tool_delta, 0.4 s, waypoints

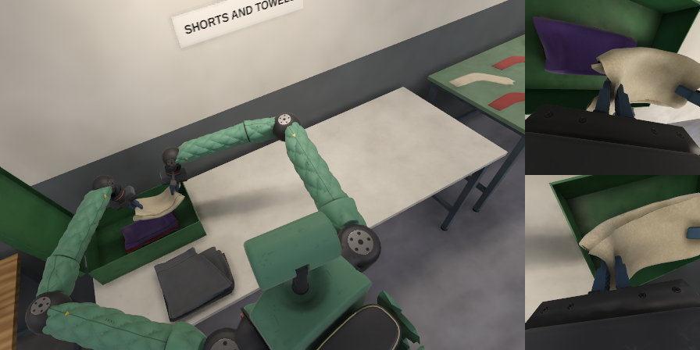R -538 1087 896, -25 96 -13, -87 -29 -40, 10. L -693 1087 816, 25 96 13, 87 -28 40, 10. Base. Camera 1317, -8 75 66, 99 11 0

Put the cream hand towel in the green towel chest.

R500499499500500500495 L500501499500500500495 B510556505
